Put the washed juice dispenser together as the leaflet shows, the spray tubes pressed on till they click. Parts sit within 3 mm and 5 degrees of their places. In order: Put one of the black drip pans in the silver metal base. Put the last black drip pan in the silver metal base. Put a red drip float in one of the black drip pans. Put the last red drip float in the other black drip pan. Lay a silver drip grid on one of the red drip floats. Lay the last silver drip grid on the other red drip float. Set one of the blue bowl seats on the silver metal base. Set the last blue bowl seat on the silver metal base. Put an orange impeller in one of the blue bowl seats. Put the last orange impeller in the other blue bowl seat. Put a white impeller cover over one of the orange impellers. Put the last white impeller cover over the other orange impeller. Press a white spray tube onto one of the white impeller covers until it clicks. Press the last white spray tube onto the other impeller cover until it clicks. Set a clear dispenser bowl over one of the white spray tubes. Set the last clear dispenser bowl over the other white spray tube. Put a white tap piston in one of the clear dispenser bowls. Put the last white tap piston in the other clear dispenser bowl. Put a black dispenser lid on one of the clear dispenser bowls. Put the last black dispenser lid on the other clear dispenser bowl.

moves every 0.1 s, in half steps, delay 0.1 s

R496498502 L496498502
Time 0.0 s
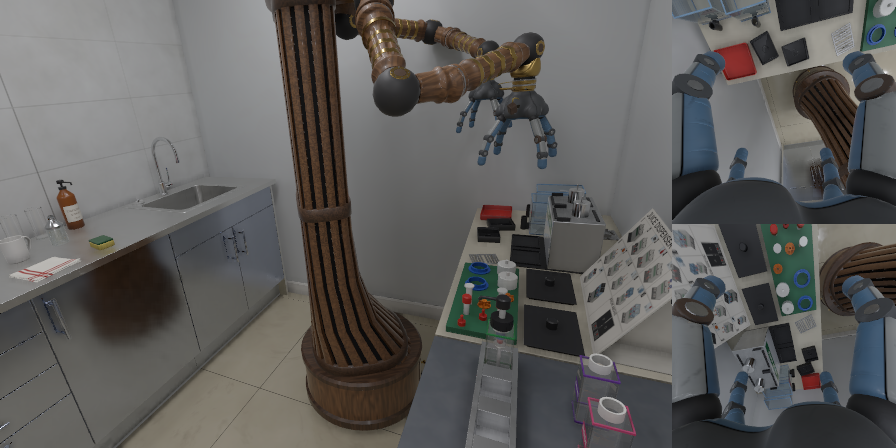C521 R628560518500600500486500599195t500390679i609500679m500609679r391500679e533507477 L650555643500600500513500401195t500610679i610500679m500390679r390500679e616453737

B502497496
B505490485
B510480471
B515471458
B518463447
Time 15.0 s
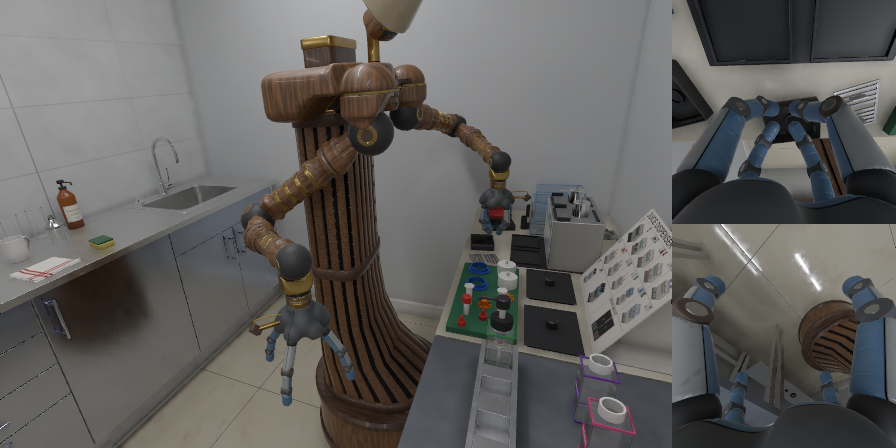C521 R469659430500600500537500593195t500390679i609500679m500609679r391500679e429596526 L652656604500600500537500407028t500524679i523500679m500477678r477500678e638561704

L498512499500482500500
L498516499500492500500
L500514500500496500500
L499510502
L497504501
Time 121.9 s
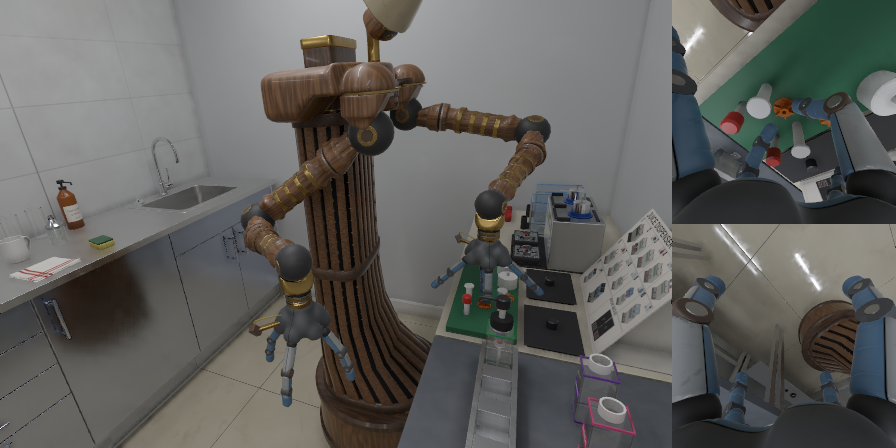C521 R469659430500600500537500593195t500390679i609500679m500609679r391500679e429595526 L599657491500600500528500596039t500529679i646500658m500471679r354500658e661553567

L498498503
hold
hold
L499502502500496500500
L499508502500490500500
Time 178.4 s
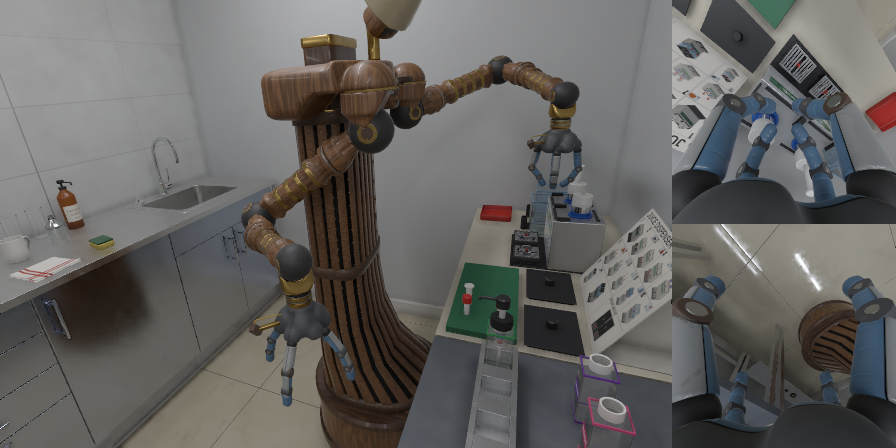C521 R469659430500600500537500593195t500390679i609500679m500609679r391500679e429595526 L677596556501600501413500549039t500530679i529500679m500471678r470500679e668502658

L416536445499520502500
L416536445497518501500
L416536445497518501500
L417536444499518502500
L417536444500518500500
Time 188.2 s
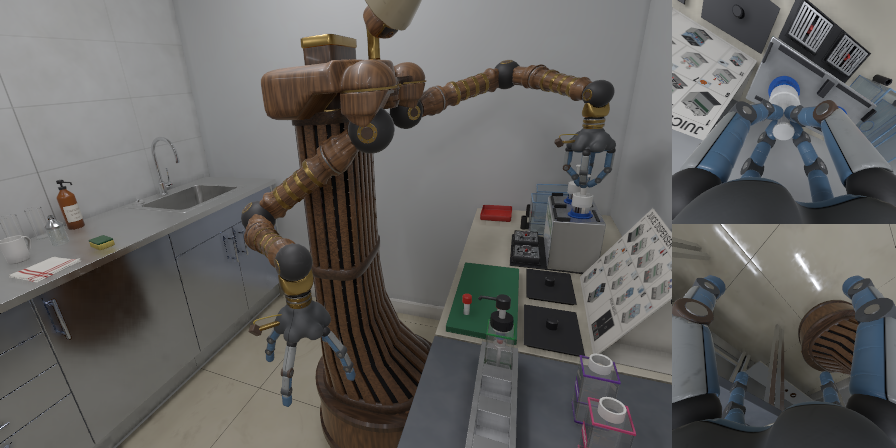C521 R469659430500600500537500593195t500390679i609500679m500609679r391500679e429594526 L702596552500600499424501565010t500514677i515500677m500485677r485501677e672507650

L499520502i465500473m500535474r535499474
L499514502
L499506502
L499500502
L499494502
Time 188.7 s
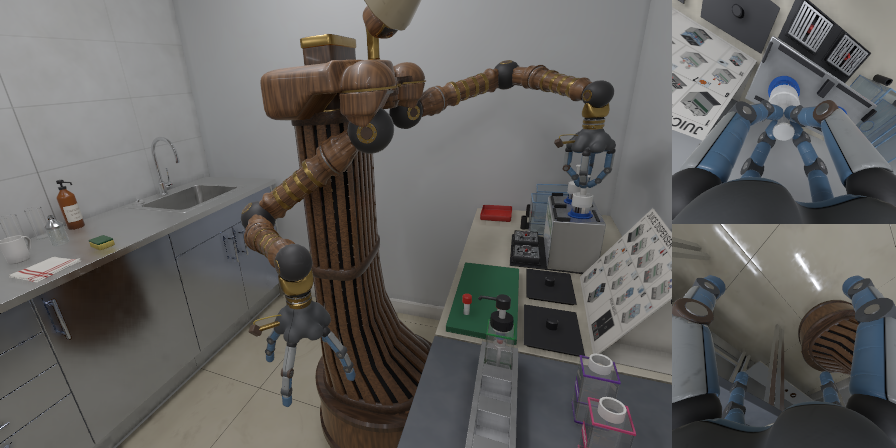C521 R469659430500600500537500593195t500390679i609500679m500609679r391500679e429594526 L702596552500600499424501565010t500514677i515500677m499484677r485501677e672507650

L497490501
L496490502
hold
hold
hold
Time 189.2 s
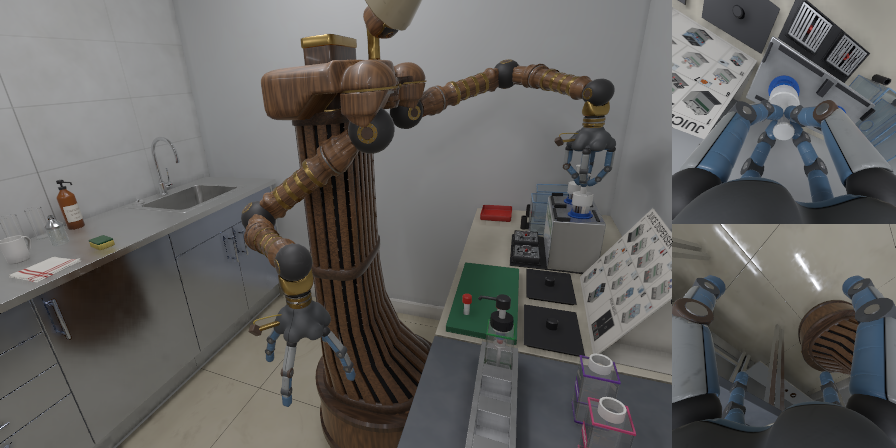C521 R469659430500600500537500593195t500390679i609500679m500609679r391500679e429594526 L702595552500600499424501565010t500514677i515500677m499484677r485501677e671506650

L499500502
L499502502
L497504501
L497504501t500482488i472500481m500527481r527500481
Lt500494497i490500495m500510495r510500495
Lt500501500i501500500m500499500r499500500
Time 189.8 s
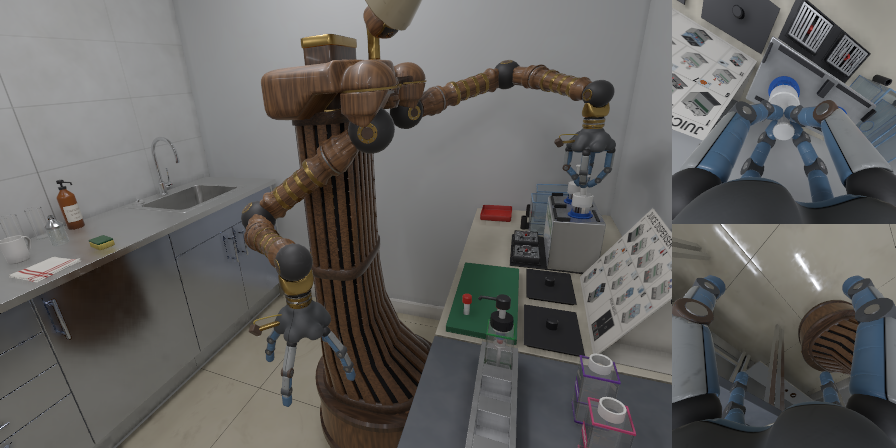C521 R469659430500600500537500593195t500390679i609500679m500609679r391500679e429594526 L702596552500600499424501565011t500515677i515500677m499484677r485501677e671507650

Lt500501500m500499500r499500500
Lt500502499i501500499m500499499r499500499
Lt500502499i502500499m500499499r499500499
Lm500499499r499500499
Lt500501500m500499500r499500500
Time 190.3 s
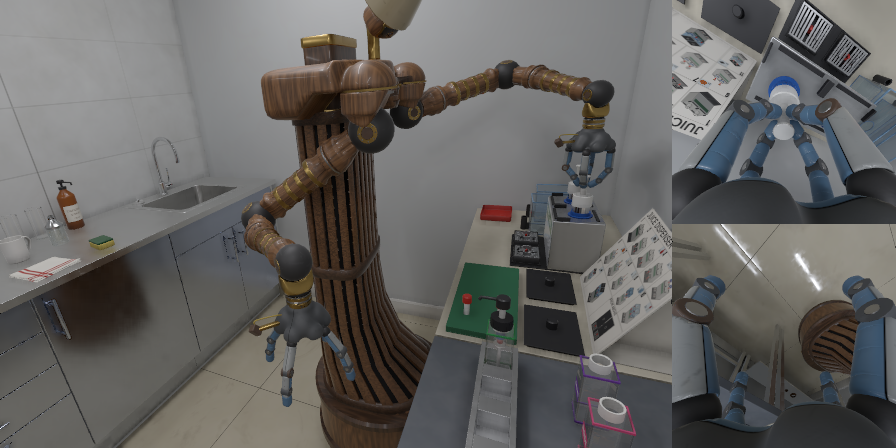C521 R469659430500600500537500593195t500390679i609500679m500609679r391500679e429594526 L702596552500600499424501565016t500518677i518500677m499482677r482501677e671507650

L499496502t500503500i504500500m500497500r497500500
L499482502t500508501i509500501m500492501r491500501
L499466502t500505501i505500501m500495501r495499501
L496456502t500509502i509500502m501491502r491499502
L498452503500498500500t500512501i512500501m501488501r488499501
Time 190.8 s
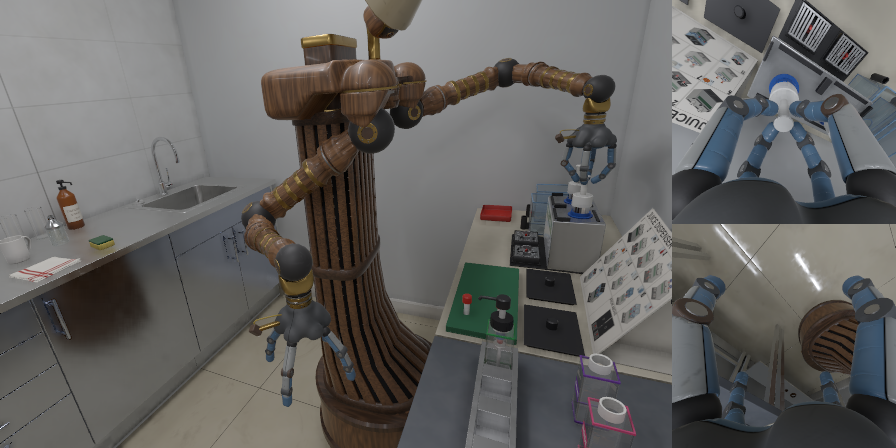C521 R469659430500600500537500593195t500390679i609500679m500609679r391500679e429594526 L702590552500600499424501565031t500525678i525500678m500475678r475500678e671504651

L502454515500492500500t500517501i517500501m500483501r483500501
L508456533500486500500t500518500i518500500m500481500r481500500
L518466564499480502500t500518500i519500500m500481500r481500500e477472542
L526476590499474502500t500518500i519500500m500481500r481500500e470478561
L529486603500470500500t500517500i519500500m500481500r481500500
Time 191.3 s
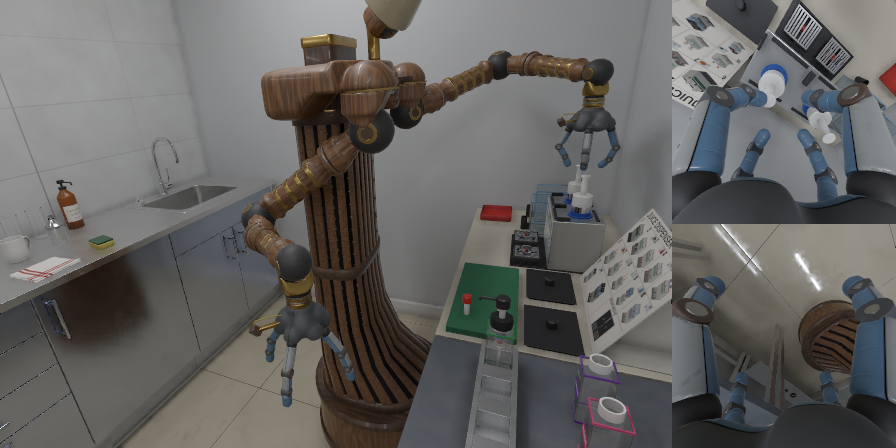C521 R469659430500600500537500593195t500390679i609500679m500609679r391500679e429595526 L706579565500600499415501552084t500553679i551500679m500449679r449500679e665497661

L531496605502470501500
L530502602502472501500t500506500
L528506601500472500500
L528508601500472500500
L528512601502470501500
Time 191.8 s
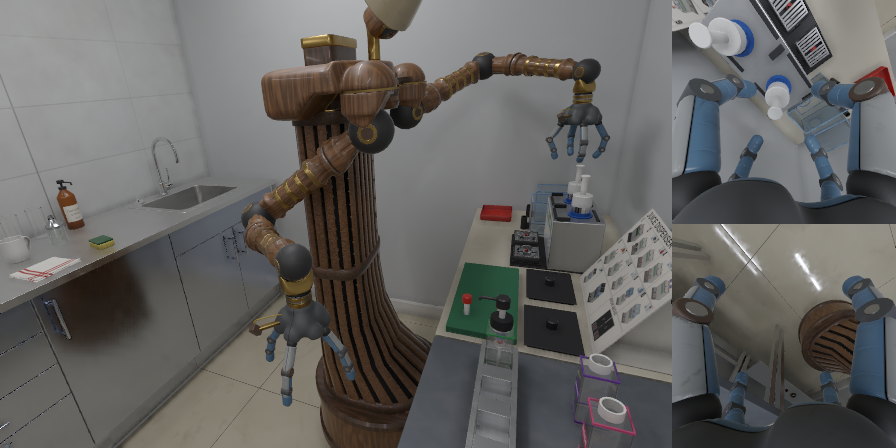C521 R469659430500600500537500593195t500390679i609500679m500609679r391500679e429595526 L714580591500600499404500529108t500564679i564500679m500436679r436500679e658496676

L529522599503470499500
L528532594501472498500e475510541
L525546587500472500500e481518535
L523560579500472500500
L519576565501472498500
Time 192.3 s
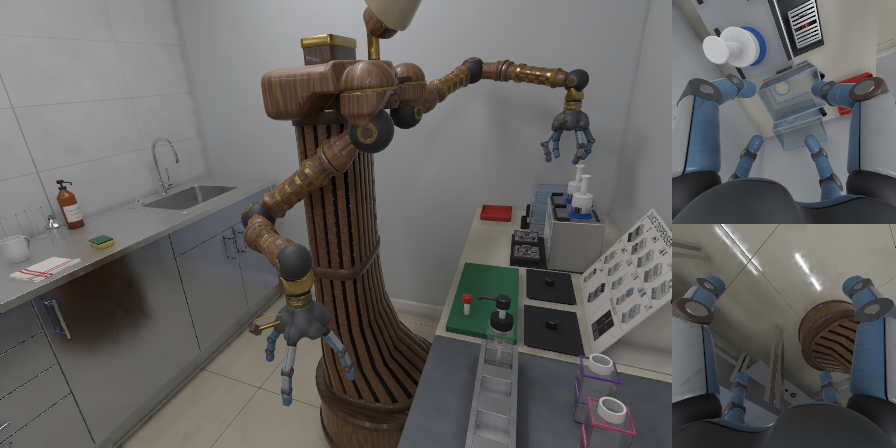C521 R469659430500600500537500593195t500390679i609500679m500609679r391500679e429595526 L722590617499600499400499500109t500564679i564500679m500436679r436500679e650500689

L513586552503470499500
L510594538503470499500
L505596524501472498500
L501590510501476498500
L498578503501478498500
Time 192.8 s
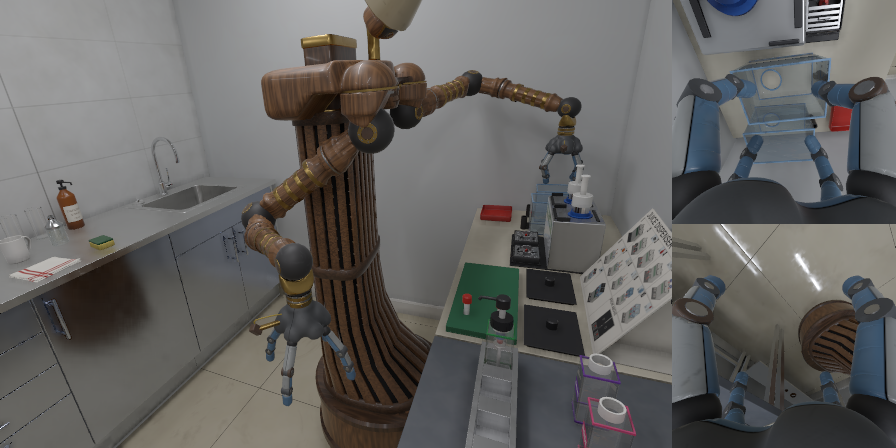C521 R469659430500600500537500593195t500390679i609500679m500609679r391500679e429595526 L726616629499600500404499472109t500564679i564500679m500436679r436500679e651513693

L497558501501486498500
L497538498499494497500
L497520498
L498508499
L498502499500500500500
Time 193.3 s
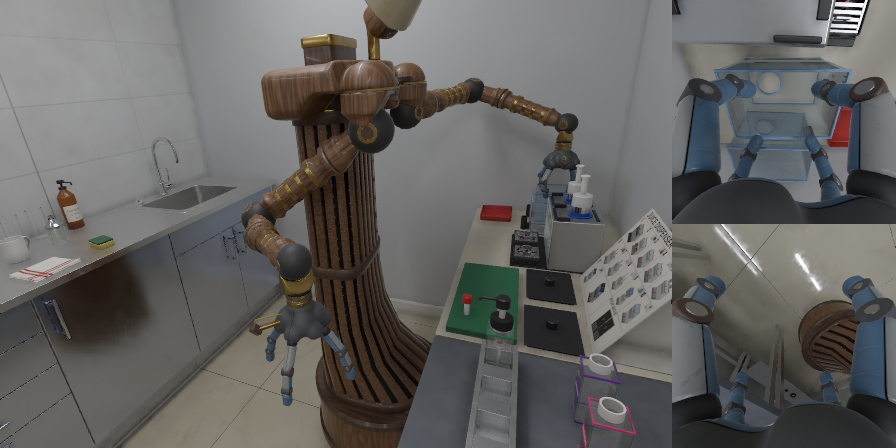C521 R469659430500600500537500593195t500390679i609500679m500609679r391500679e429595526 L726628629500600500407500464109t500564679i564500679m500436679r436500679e653521693

hold
hold
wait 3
L497498498
hold
hold
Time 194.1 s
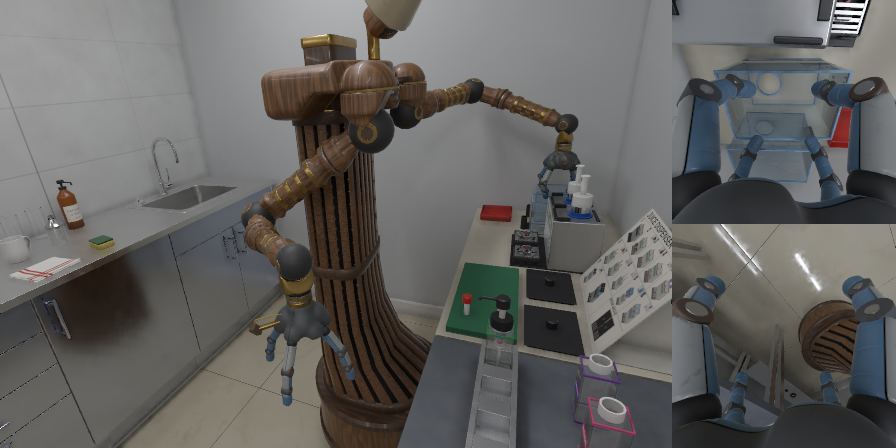C521 R469659430500600500537500593195t500390679i609500679m500609679r391500679e429595526 L726629628500600500407500464109t500564679i564500679m500436679r436500679e653521692

hold
L498506499
L498516499
L498522499
L497524501t500503500i503500500m500497500r497500500
L497518501t500509500i509500500m500492500r492500500
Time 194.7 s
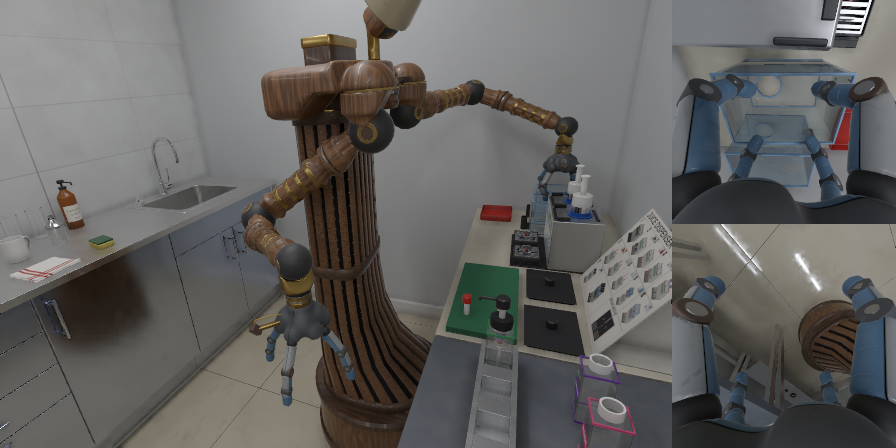C521 R469659430500600500537500593195t500390679i609500679m500609679r391500679e429595526 L726633628500600500407500464109t500564679i564500679m500436679r436500679e654524692

L498510499t500514500i514500500m500487500r486500500
Lt500517500i517500500m500483500r483500500
Lt500513500i516501500m500484500r484500500
Lt500515500i517502500m498483500r483498500
Lt500517499i517503499m497482499r482496499
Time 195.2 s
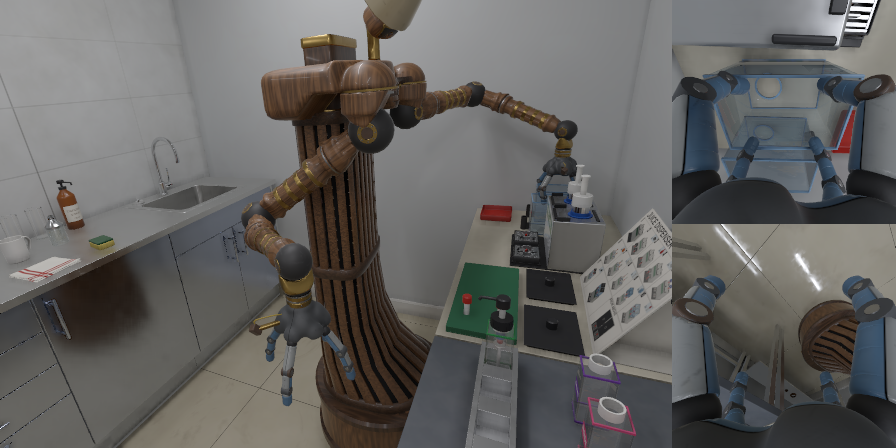C521 R469659430500600500537500593195t500390679i609500679m500609679r391500679e429595526 L726635628500600500407500464127t500573679i574497679m503427679r427503679e654525692

Lt500518499i519504499m495481499r480495499
Lt500520498i520505498m494479498r478494498
Lt500522498i521506498m493478498r476493498
Lt500524497i523507497m492476497r475492497
L494504499t500526497i524508496m492475496r473491496
L494502499t500528497i526509496m491473496r471491496
L496492500t500530496i527510495m490472495r469490495
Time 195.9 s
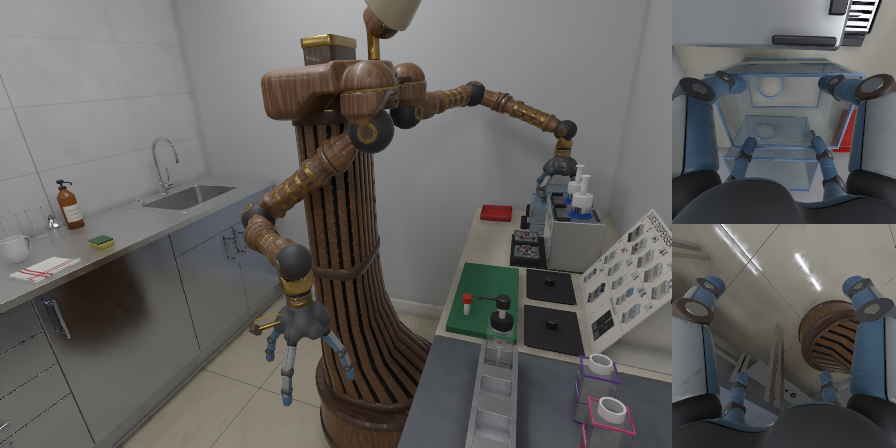C521 R469659430500600500537500593195t500390679i609500679m500609679r391500679e429595526 L726635628501600501407501464133t500576679i577496679m505423679r425506680e654524692

L496480500t500531495i528510495m489470495r468489494
L496468500t500531495i527511495m488469495r466488494
L498456499t500531495i528512495m488467495r466485494
L498442499t500531494i529513494m487466493r464483493
L497428498t500531494i530513494m486465493r463481492
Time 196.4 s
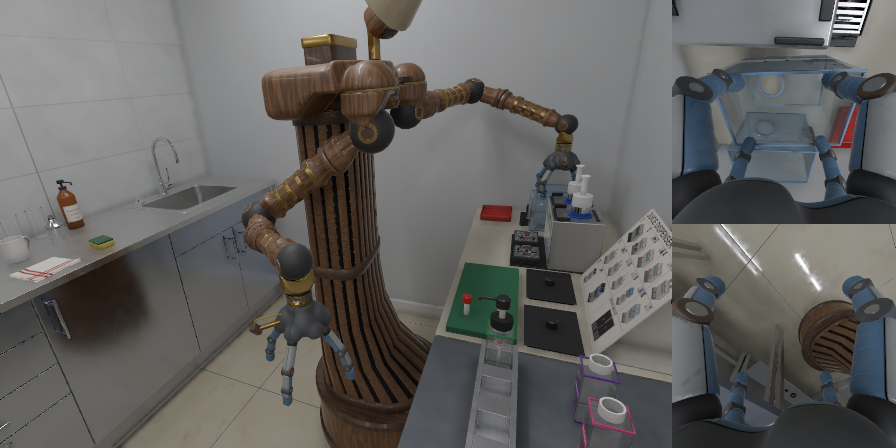C521 R469659431500600500537500593195t500390679i609500679m500609679r391500679e429595526 L726628628500600500407500464138t500580679i580496679m506423679r423511679e653521692

L497408498t500532494i531514494m486463493r462479492
L497396501t500533493i532515493m485462492r460478491
L497388501t500534493i532516493m484460491r459477490
L498388499i533516492m483459490r457476489
L498390499t500535492i534517492m483458489r456474488
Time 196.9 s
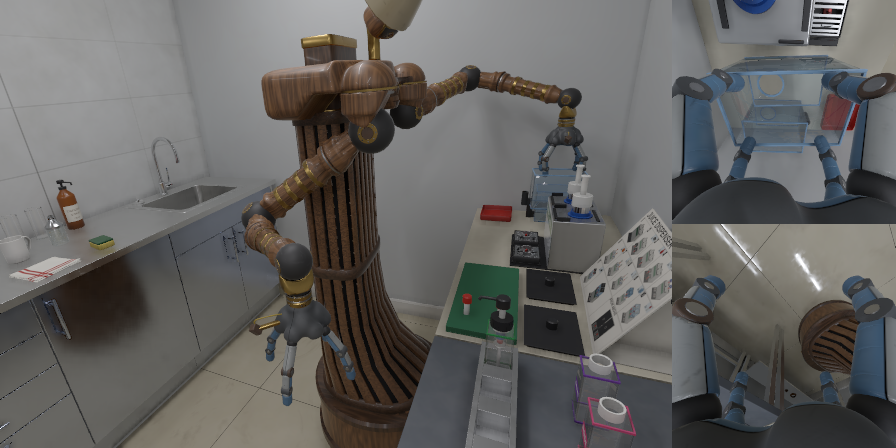C521 R469659430500600500537500593195t500390679i609500679m500609679r391500679e429595526 L726602628500600500407500464138t500580679i580496679m506423679r423511679e649508694

L498390499t500536492i535518492m482456489r455473488
L498390499500502500500t500537492i536519491m481455488r453472487
L498390499i537519490m481454487r452471485e490472497
L497390498t500538491i538520490m480453486r450470484e495482497
L494392494t500539491i539521490m480451486r449469484e500492496
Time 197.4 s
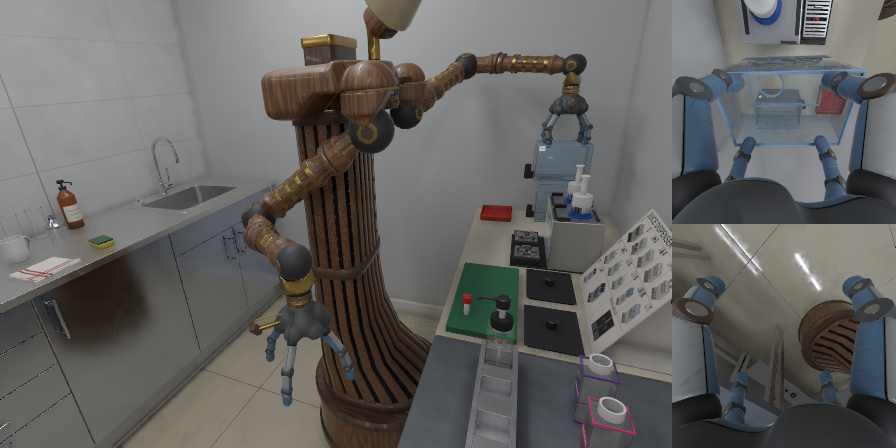C521 R469659430500600500537500593195t500390679i609500679m500609679r391500679e429595526 L726569628500600500406500465138t500580679i580496679m506422679r423511679e644494693

L489398479i540521489m479450485r448468483e503484488
L481410458i541522489m478449484r447467482e505468475
L470434433i541523488m478447483r447465482e511470469
L459460413t500540491i542523488m477447483e525502470
L457478404502502501500i543524487e531512467
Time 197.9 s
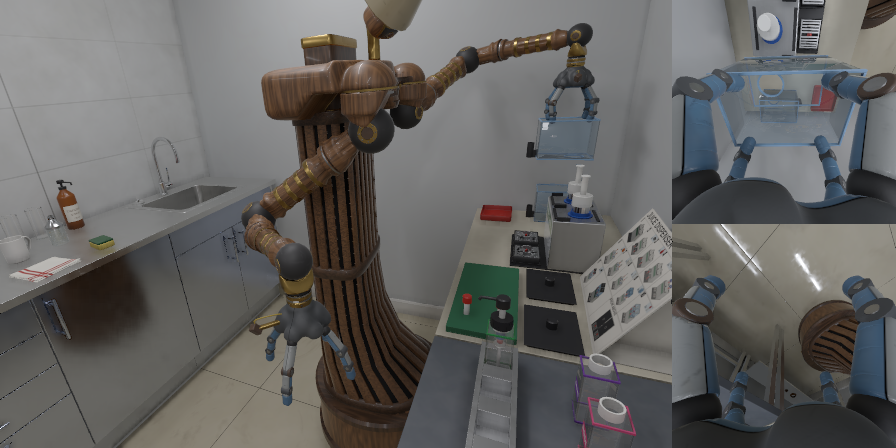C521 R469659430500600500537500593195t500390679i609500679m500609679r391500679e429595526 L721549617500600500407500465138t500580679i580496679m506422679r423511679e645489689

L456488402i544525486m476447482
L455492403i545525486m475447483
L453490402t500540490i546526485m474447482
L453488402i547526484
L455488403498502499500t500541490i548527484m473447482e533506448
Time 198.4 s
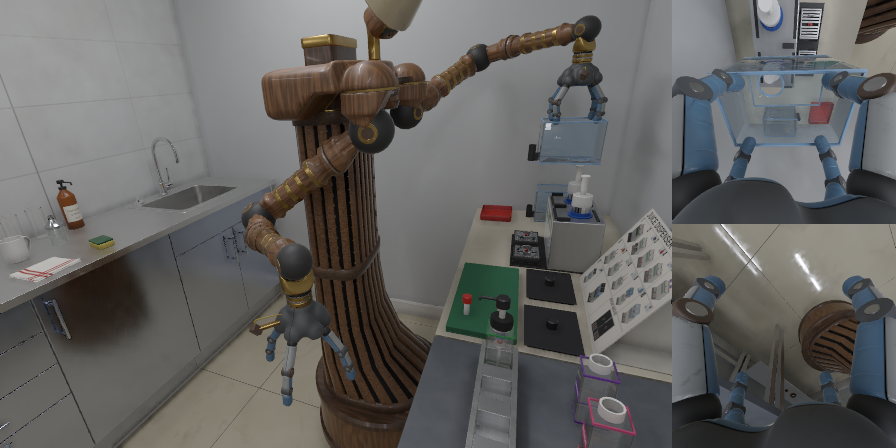C521 R469659430500600500537500593195t500390679i609500679m500609679r391500679e429595526 L709547590500600501406500465138t500580679i580496679m506423679r423511679e653488678

L455490403i548527483m472447482e540520445
L457494404i549528483
L457498407499502502500i549528482m471447481
L458506414i550529482m470447482
L469522442t500542490i550530481m470447481
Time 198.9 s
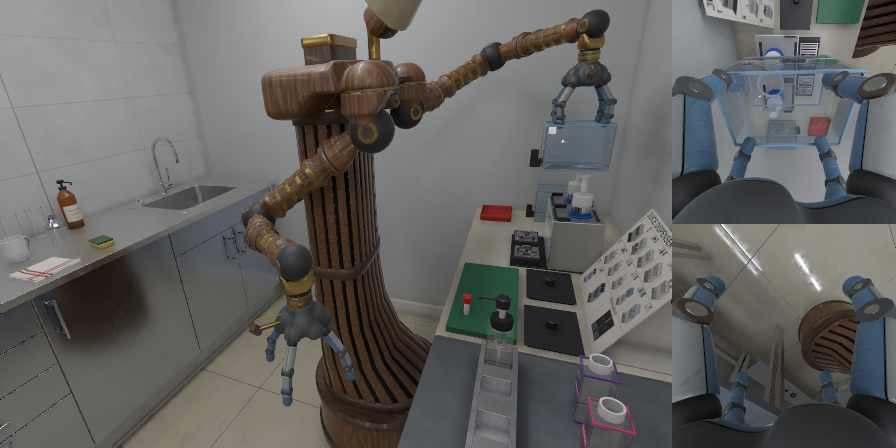C521 R469659430500600500537500593195t500390679i609500679m500609679r391500679e429594526 L698546563500600501406501466138t500580679i580496679m506423679r423511679e662489661

L484536472i551530481m469446482
L495544492i551531481m468446481
L498546503
L498540503t500542489i551531480
L496532502t500543489
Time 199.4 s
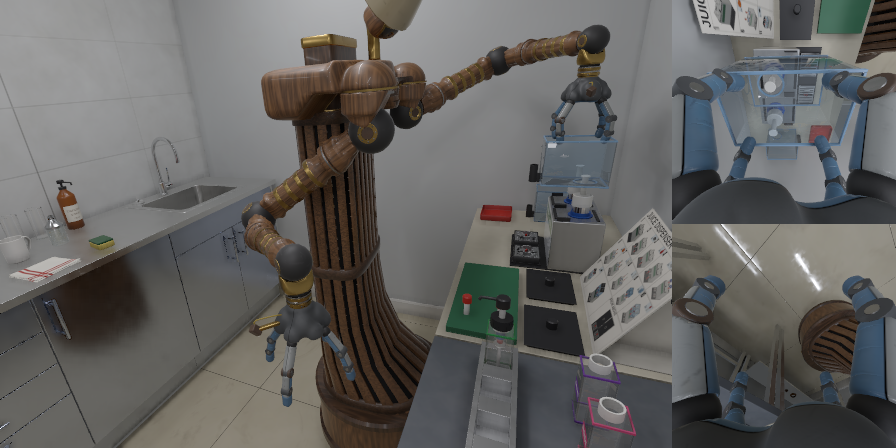C521 R469659430500600500537500593195t500390679i609500679m500609679r391500679e429594526 L695559556500600500406500466138t500580679i580496679m506423679r423511679e666493656

L497518501
L497506501
L497500501
Lt500544489
hold
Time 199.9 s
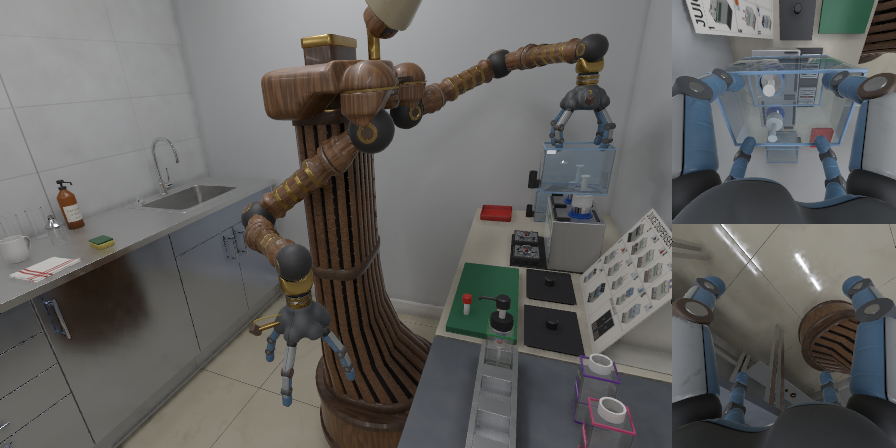C521 R469659430500600500537500593195t500390679i609500679m500609679r391500679e429594526 L695563556500600500406500466138t500581679i580496679m506423679r423511679e666496656

hold
L496498502500502500500m468446481
L495504504501506498500
L498510503
L499514502
L499516502
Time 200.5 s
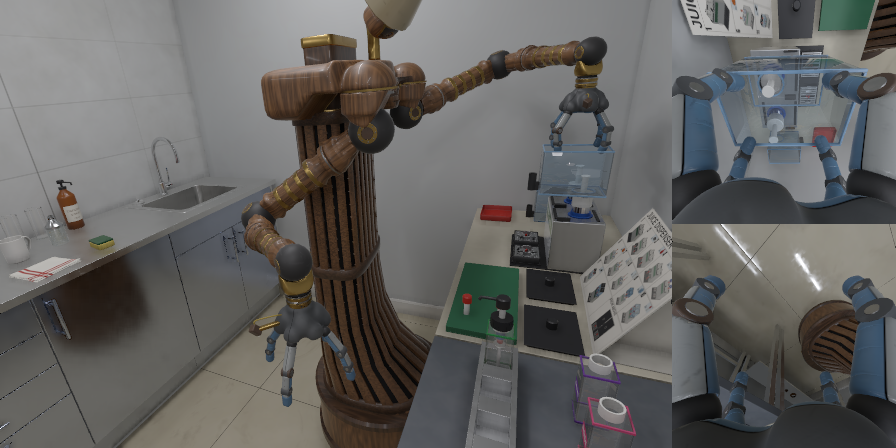C521 R469659430500600500537500593195t500390679i609500679m500609679r391500679e429594526 L695565556501600501405501469138t500581679i580497679m506423679r423512679e667497657

L496518502
L496522502
L497528501
L497532501
L499534502
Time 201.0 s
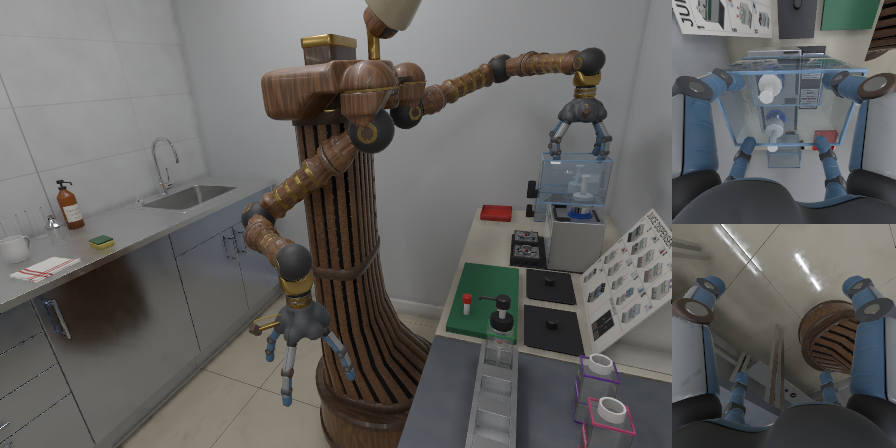C521 R469659430500600500537500593195t500390679i609500679m500609679r391500679e429594526 L695574556501600501405501469138t500581679i580497679m506423679r423512679e668502657

L503528499501500503500
L507520497502500504500
L508514495501500505500
L507508497501500505500
L503504499
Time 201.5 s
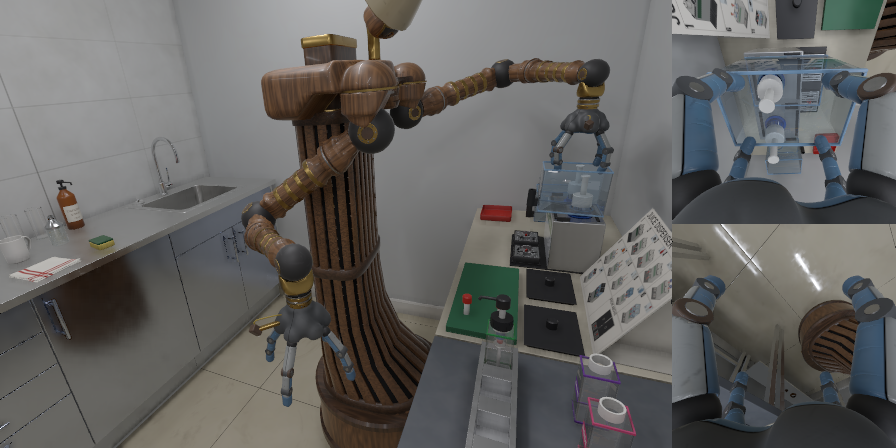C521 R469659430500600500537500593195t500390679i609500679m500609679r391500679e429594526 L697581555497600502405498469138t500581679i580497679m506423679r423512679e670506654

L499502502
L493500503
L490498506
L490498506499500497500
L491500504498500496500
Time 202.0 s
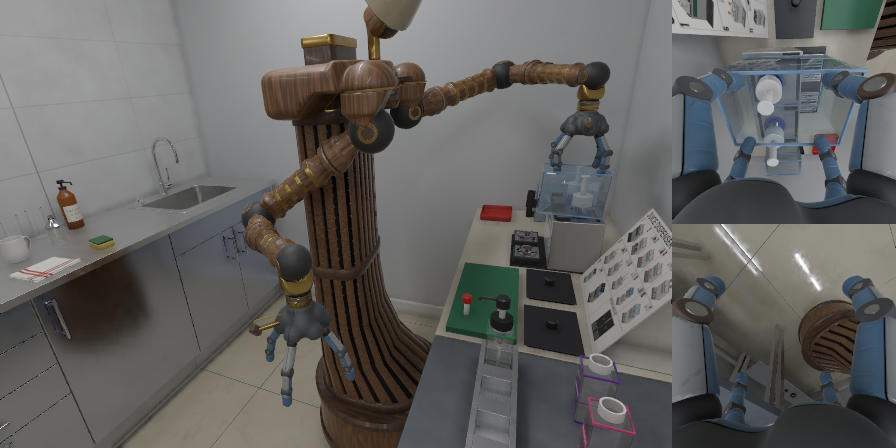C521 R469659430500600500537500593195t500390679i609500679m500609679r391500679e429594526 L696583556498600502405499469138t500581679i580497679m506423679r423512679e670506655

L492500505498500496500
L492500505498500496500
hold
hold
hold
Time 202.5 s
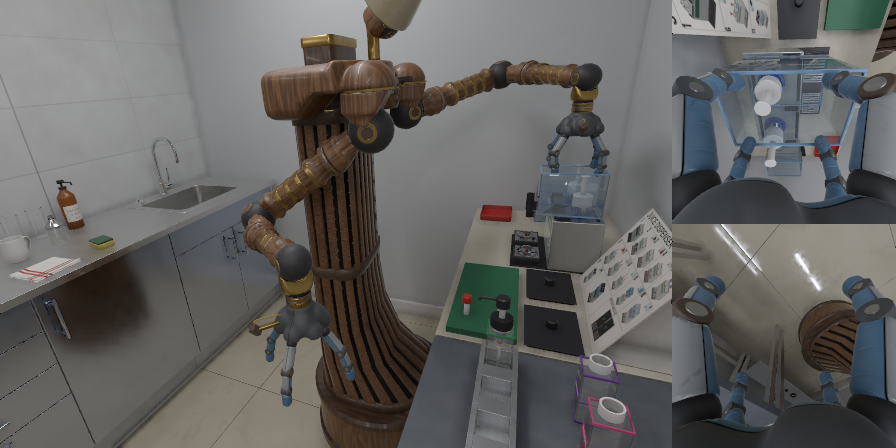C521 R469659430500600500537500593195t500390679i609500679m500609679r391500679e429594526 L695583556501600500405501469138t500581679i580497679m506423679r423512679e669507657

hold
hold
hold
L497500501501500498500
L497502501502500497500
L499506502
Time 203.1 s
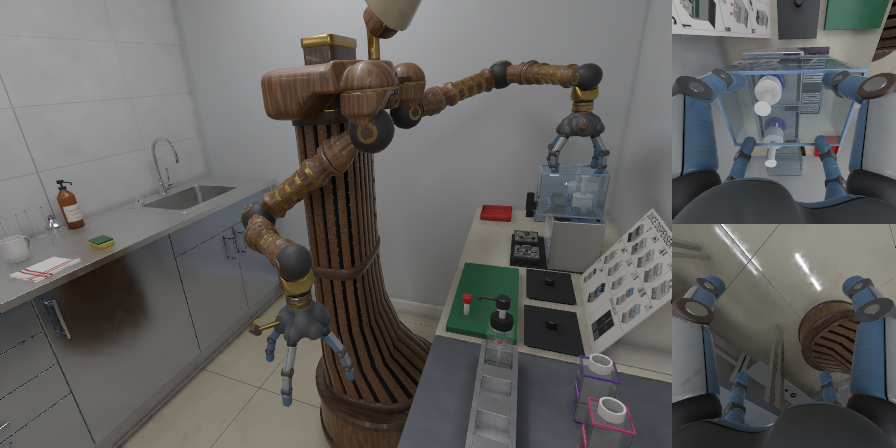C521 R469659430500600500537500593195t500390679i609500679m500609679r391500679e429594526 L695583556501600500405501469138t500581679i580497679m506423679r423512679e669506657

L500512500
L500514500504498498500
L500498500501500498500
hold
hold
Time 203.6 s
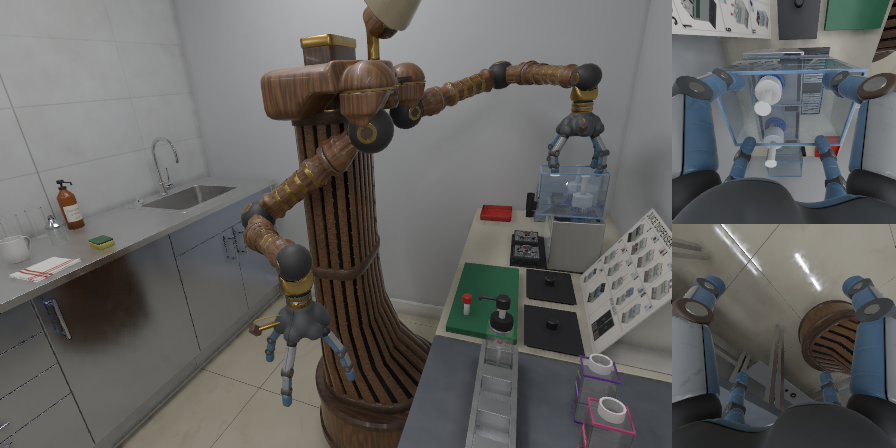C521 R469659430500600500537500593195t500390679i609500679m500609679r391500679e429595526 L695583556501600499405501469138t500581679i580497679m506423679r423512679e669507658

Lm468446481
hold
hold
L497500501504498498500
hold
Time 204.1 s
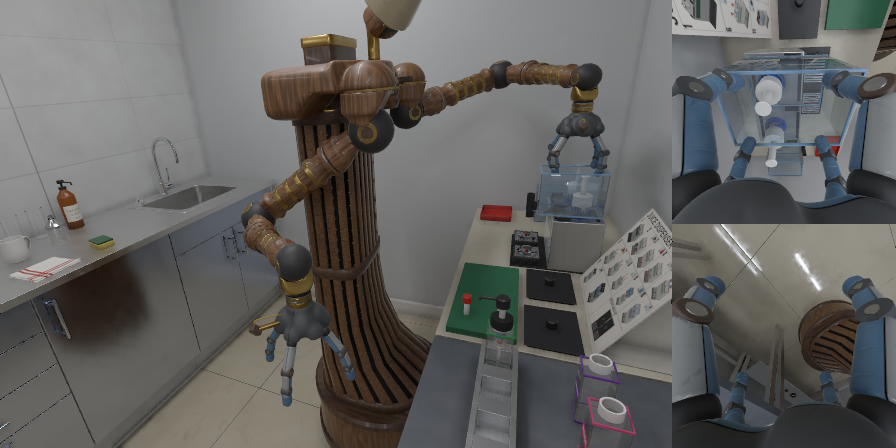C521 R469659430500600500537500593195t500390679i609500679m500609679r391500679e429594526 L695583556502600500405502469138t500581679i580497679m506423679r423512679e669506657

hold
hold
hold
L500504504
L500506504504500498500
L500510504
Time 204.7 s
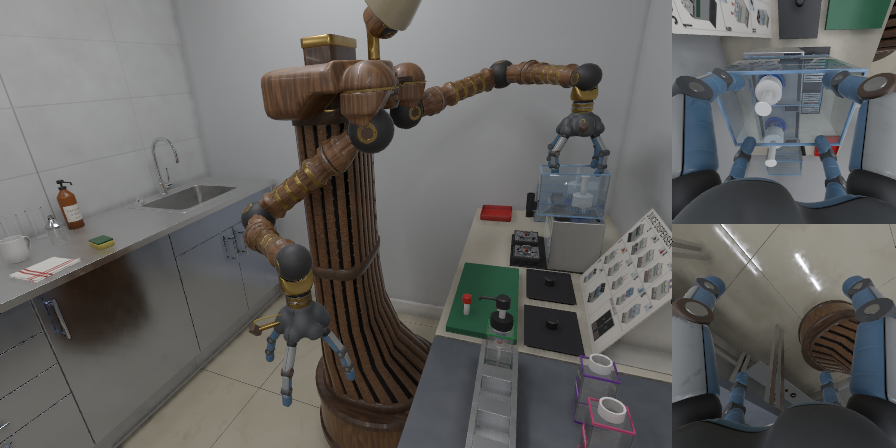C521 R469659430500600500537500593195t500390679i609500679m500609679r391500679e429594526 L695583556502600500405502469138t500581679i580497679m506423679r423512679e669506657

L500514504
L499500502500500500500
L499498502504500498500
hold
hold
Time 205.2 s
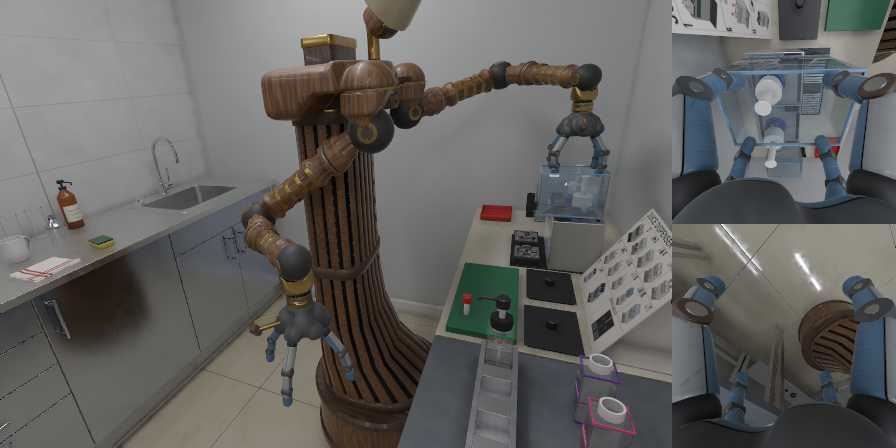C521 R469659430500600500537500593195t500390679i609500679m500609679r391500679e429595526 L695583556502600500405501469138t500581679i580497679m506424679r423512679e669506657

hold
hold
L500500504505498496500
hold
hold
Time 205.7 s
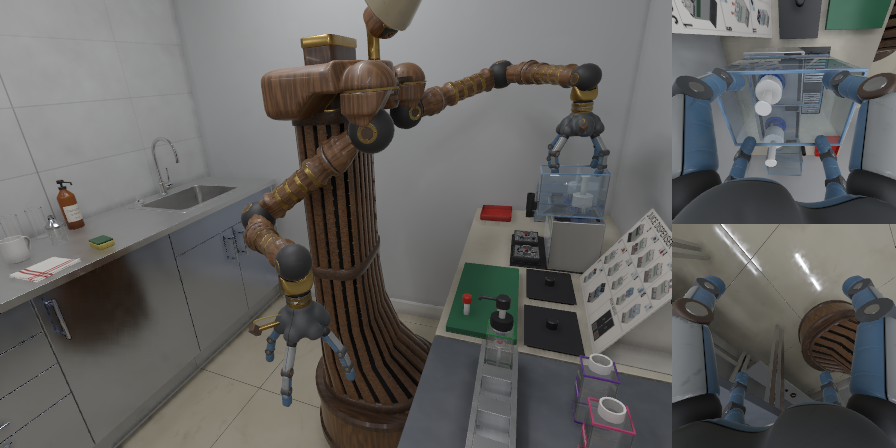C521 R469659430500600500537500593195t500390679i609500679m500609679r391500679e429594526 L695583556502600500405502468138t500581679i580497679m506424679r423512679e669506657

hold
hold
hold
L496498502t500543489
L496502502502502501500
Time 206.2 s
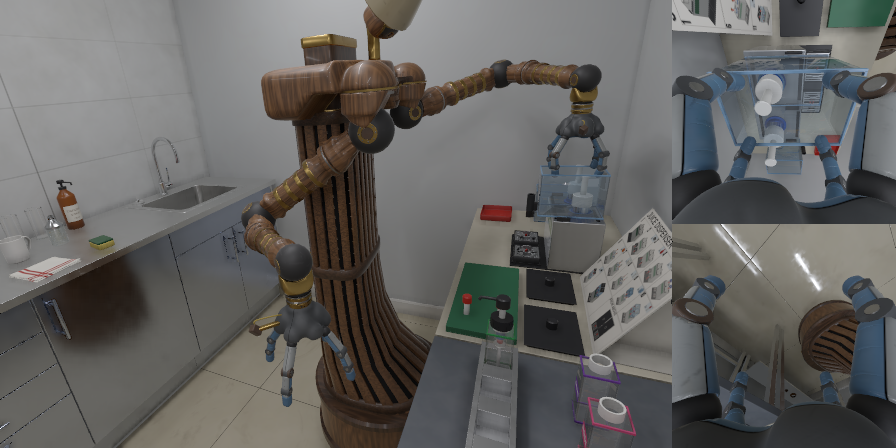C521 R469659430500600500537500593195t500390679i609500679m500609679r391500679e429594526 L695584556503600501405503468138t500581679i580497679m506424679r423512679e669506657

L499504502
L499504502t500542489
L496504502501500498500
L496502502
hold
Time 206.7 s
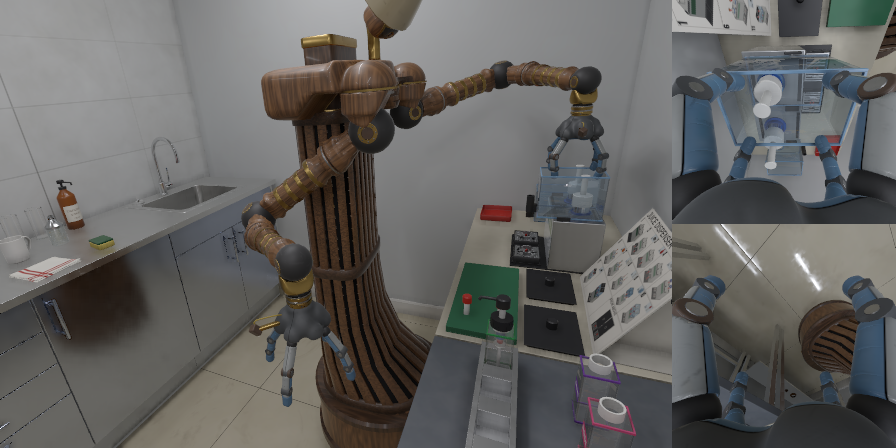C521 R469659430500600500537500593195t500390679i609500679m500609679r391500679e429594526 L695585557503600501405503469138t500581679i580497679m506424679r423512679e669507657

L499504502
hold
hold
L497500501t500523496i523520495m477477496r477471496
Lt500503499i499508499m489501500r501483500
Lt500495500i491504500m492510500r509487500
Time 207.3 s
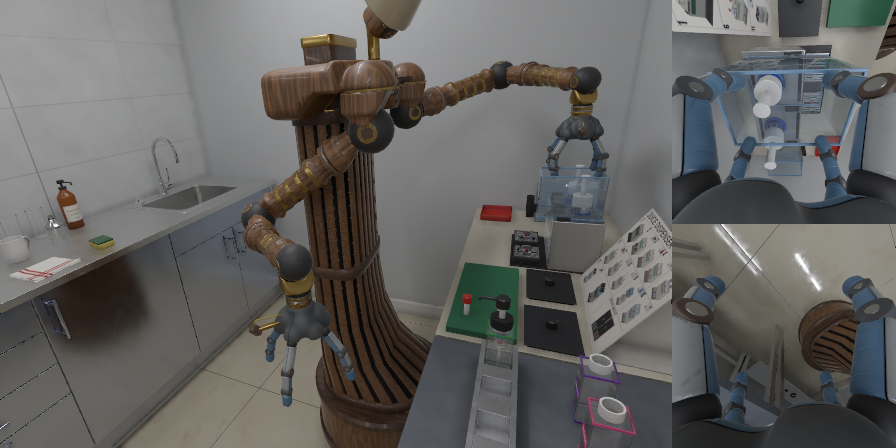C521 R469659430500600500537500593195t500390679i609500679m500609679r391500679e429595526 L695585557503600501405503469138t500581679i580497679m506423679r423512679e669507657

Lt500492500i489504500m493511500r511488500
Lt500489500i488501500m497512500r511494500
Lt500490500i488500500m501505500r505499500
L498498503t500489500i495499500m501505500r505500500
Lt500495500i495500500r503500500
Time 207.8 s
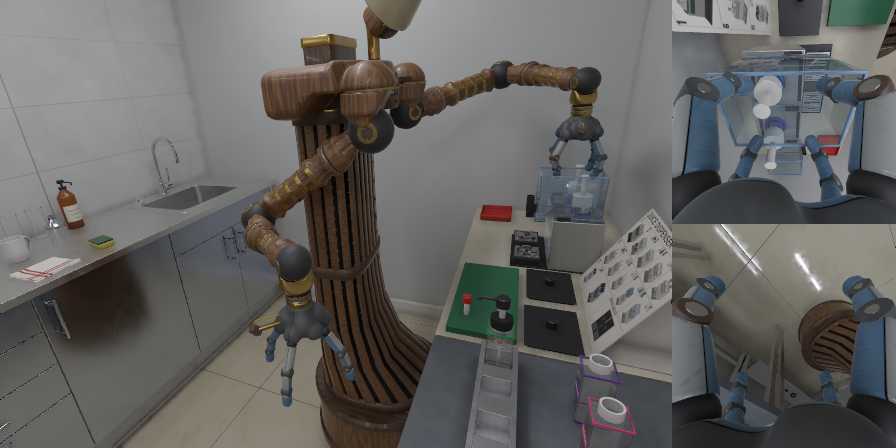C521 R469659430500600500537500593195t500390679i609500679m500609679r391500679e429595526 L695586556503600502405504469114t500570679i566500679m499436679r436500679e670507656

Lt500495500i497500500
L499496502t500495499i492500499m500508499r508500499
L499484502t500484497i477500495m500523495r522500495
L499470502t500502500i503500500m500496500r496500500
L499462502
